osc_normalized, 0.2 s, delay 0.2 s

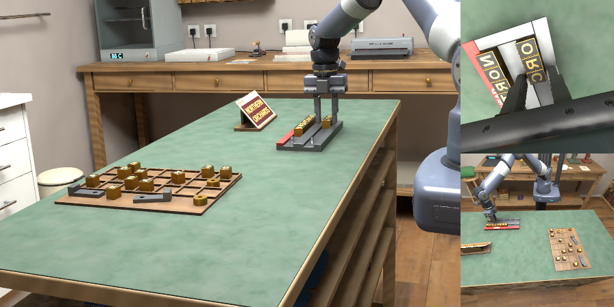R 491 -404 900, -1 0 -100, -100 -9 1, 33. Base. Camera 13 1096 1243, 45 -86 -26, -89 -45 -6

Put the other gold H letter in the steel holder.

[0.035, 0.111, 0.068, 0.000, 0.000, -0.028, 0.34, 0.000, 0.000, 0.000]
